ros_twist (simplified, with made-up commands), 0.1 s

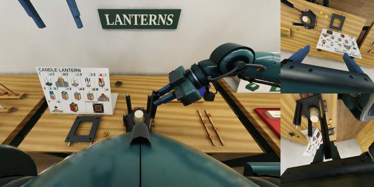R 311 -60 306, 0 69 -72, -100 1 0, 22. L 462 251 492, 0 0 -100, 0 100 0, 110. Base. Head 0 49. Camera 107 0 565, 66 0 -75, 0 -100 0

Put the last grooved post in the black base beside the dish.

right_twist: {linear: {x: 0.000, y: 0.003, z: -0.128}, angular: {x: 0.00, y: 0.00, z: 0.00}}
right_gripper: {position: 0.000}
left_twist: {linear: {x: 0.000, y: 0.000, z: 0.000}, angular: {x: 0.00, y: 0.00, z: 0.00}}
left_gripper: {position: 0.110}
cmd_vel: {linear: {x: 0.000, y: 0.000}, angular: {z: 0.00}}
head: {pan: 0.00, tilt: 0.00}
